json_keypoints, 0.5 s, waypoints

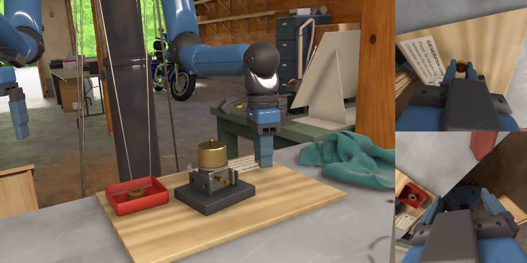R 545 -59 181, 0 0 -100, 0 -100 0, 94. L 386 456 58, 0 1 -100, 97 23 0, 26. Base. Camera 1142 410 334, -96 -13 -26, -11 99 -6
{"right": {"points": [545.2, -58.7, 301.0, 545.1, -1.7, 180.9, 545.1, -115.7, 181.0]}, "left": {"points": [386.3, 455.2, 177.8, 408.6, 461.1, 57.9, 364.1, 450.5, 57.8]}, "base": [0.0, 0.0, 0.000]}

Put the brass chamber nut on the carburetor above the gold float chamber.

{"right": {"points": [545.3, -58.9, 300.9, 545.3, -1.9, 180.9, 545.3, -115.9, 180.9]}, "left": {"points": [433.1, 403.6, 251.3, 443.7, 417.8, 131.2, 421.8, 389.2, 131.3]}, "base": [0.1, 0.0, 0.000]}
